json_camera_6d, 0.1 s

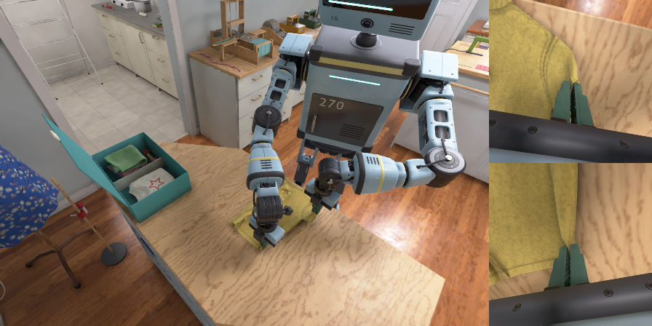R 69 279 847, -1 71 70, 71 50 -50, 3. L 271 177 917, 0 72 70, 70 50 -51, 4. Base. Camera 818, 0 -71 -70
{"right": {"position": [0.069, 0.279, 0.847], "rotation": [0.706, -0.494, 0.507, 0.708, 0.499, -0.499], "gripper": 0.003}, "left": {"position": [0.271, 0.177, 0.917], "rotation": [0.714, -0.491, 0.498, 0.700, 0.497, -0.513], "gripper": 0.004}, "base": [0.000, 0.000, 0.000]}

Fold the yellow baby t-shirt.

{"right": {"position": [0.067, 0.273, 0.845], "rotation": [0.707, -0.495, 0.506, 0.708, 0.500, -0.499], "gripper": 0.004}, "left": {"position": [0.264, 0.162, 0.910], "rotation": [0.714, -0.494, 0.496, 0.700, 0.500, -0.510], "gripper": 0.004}, "base": [0.000, 0.000, 0.000]}
